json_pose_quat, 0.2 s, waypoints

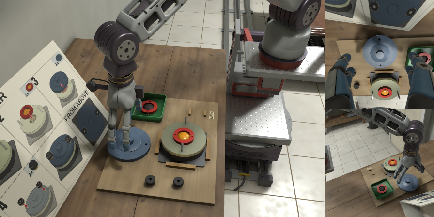R 801 -474 97, 0 1 -100, -100 1 0, 126, tips 18 -74 147, 18 74 147, -18 74 147, -18 -74 147. Base. Camera 1399 -283 720, -73 -11 -67, -15 99 0
{"arm": {"position": [0.801, -0.474, 0.097], "rotation": [0.003, -0.704, 0.710, 0.001], "gripper": 0.126, "thumb": [0.018, -0.074, 0.147], "index": [0.018, 0.074, 0.147], "middle": [-0.018, 0.074, 0.147], "ring": [-0.018, -0.074, 0.147]}, "base": [0.000, 0.000, 0.000]}

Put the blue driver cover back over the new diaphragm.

{"arm": {"rotation": [0.002, -0.706, 0.708, 0.001], "middle": [-0.018, 0.073, 0.147]}}
